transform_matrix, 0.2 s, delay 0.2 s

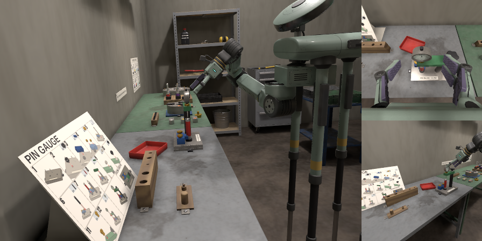R 613 26 269, 72 6 -70, 7 -100 -1, 95. Base. Camera 585 1281 446, 8 -97 -25, -100 -7 -7
matrix: 0.694 0.073 0.717 0.613 0.047 -0.997 0.056 0.026 0.719 -0.005 -0.695 0.269; gripper: 0.095
base: 0.000 0.000 0.000

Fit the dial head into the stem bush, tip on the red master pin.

matrix: 0.694 0.072 0.716 0.572 0.047 -0.997 0.055 0.023 0.718 -0.005 -0.696 0.294; gripper: 0.120
